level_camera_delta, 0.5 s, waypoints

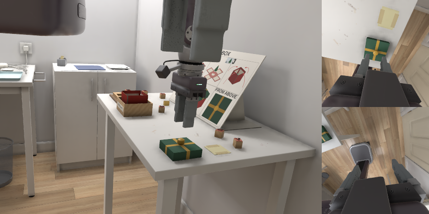R 29 11 301, 0 100 0, 26 0 -97, 94. L 79 219 674, -1 100 1, 45 1 -89, 35. Base. Camera 313, 2 27 96, 100 -8 0

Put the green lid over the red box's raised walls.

R500500501500500500500 L500510500499500499500 B500500500
